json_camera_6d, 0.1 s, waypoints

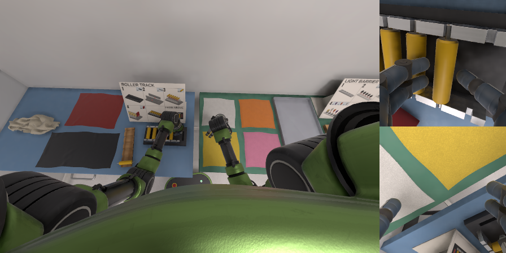R 151 11 912, -11 33 94, -55 77 -33, 99, tips 0 -59 145, 12 58 147, -12 57 146. L -124 49 971, -38 36 85, 93 18 33, 32, tips 0 25 145, 12 -24 146, -12 -24 146. Base. Head -9 66. Camera 1764, 0 -41 -91
{"right": {"position": [0.151, 0.011, 0.912], "rotation": [0.829, 0.551, -0.091, -0.547, 0.768, -0.332], "gripper": 0.099, "thumb": [0.000, -0.059, 0.145], "index": [0.012, 0.058, 0.147], "middle": [-0.012, 0.057, 0.146]}, "left": {"position": [-0.124, 0.049, 0.971], "rotation": [0.036, -0.913, 0.407, 0.926, 0.184, 0.330], "gripper": 0.032, "thumb": [0.000, 0.025, 0.145], "index": [0.012, -0.024, 0.146], "middle": [-0.012, -0.024, 0.146]}, "base": [0.000, 0.000, 0.000], "head": [-0.149, 1.149]}

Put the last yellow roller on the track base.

{"right": {"position": [0.150, 0.011, 0.912], "rotation": [0.833, 0.546, -0.088, -0.541, 0.771, -0.334], "gripper": 0.100, "thumb": [0.000, -0.059, 0.145], "index": [0.012, 0.058, 0.147], "middle": [-0.012, 0.058, 0.146]}, "left": {"position": [-0.124, 0.041, 0.951], "rotation": [0.028, -0.913, 0.408, 0.928, 0.176, 0.330], "gripper": 0.032, "thumb": [0.000, 0.024, 0.146], "index": [0.012, -0.023, 0.146], "middle": [-0.012, -0.023, 0.146]}, "base": [0.000, -0.001, 0.001], "head": [-0.141, 1.146]}
